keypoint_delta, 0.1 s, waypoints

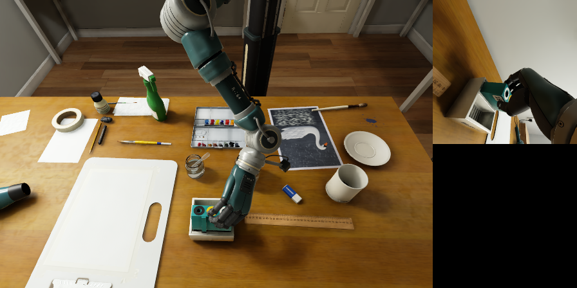R -5 581 206, -60 78 -17, 2 -19 -98, 26, tips 14 26 124, 20 67 126, 4 66 125, -13 65 122, -28 63 109. Base. Camera 685, -2 80 60, 100 3 0

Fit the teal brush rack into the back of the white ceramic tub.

R500502486500497507500509535t500535486i500479493m500490496r501492497 B500500500
